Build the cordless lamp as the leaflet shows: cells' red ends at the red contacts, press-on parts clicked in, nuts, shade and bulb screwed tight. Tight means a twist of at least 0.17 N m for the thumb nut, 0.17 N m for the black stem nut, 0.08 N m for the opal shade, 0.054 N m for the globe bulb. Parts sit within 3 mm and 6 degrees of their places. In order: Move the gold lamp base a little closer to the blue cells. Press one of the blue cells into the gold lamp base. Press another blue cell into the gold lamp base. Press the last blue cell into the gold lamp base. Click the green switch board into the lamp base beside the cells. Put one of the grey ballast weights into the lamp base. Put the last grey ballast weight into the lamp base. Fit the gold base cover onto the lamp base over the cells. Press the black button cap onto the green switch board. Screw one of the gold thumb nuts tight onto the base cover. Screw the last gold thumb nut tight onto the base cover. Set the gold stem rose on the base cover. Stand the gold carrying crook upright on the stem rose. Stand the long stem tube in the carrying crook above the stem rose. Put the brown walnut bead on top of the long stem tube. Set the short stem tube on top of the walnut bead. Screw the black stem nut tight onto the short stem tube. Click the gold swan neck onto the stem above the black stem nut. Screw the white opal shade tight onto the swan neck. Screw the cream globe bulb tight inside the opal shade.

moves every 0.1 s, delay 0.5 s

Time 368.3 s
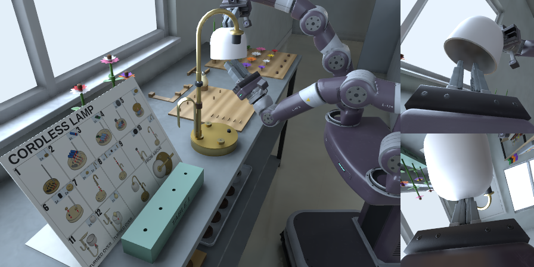C533 R521566514466534412590484459006e602569543 L524592511442436551577479560020e610593453

L502486501512503518500
L502493500509503513500
L502496500506502508514
L502497499503501504500
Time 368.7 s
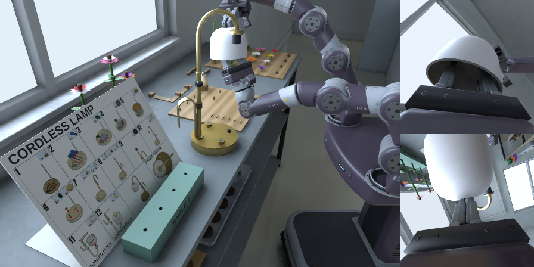C533 R521566514467534412590483460006e601570544 L522576515474410535586495551066e594606462

hold
hold
hold
hold
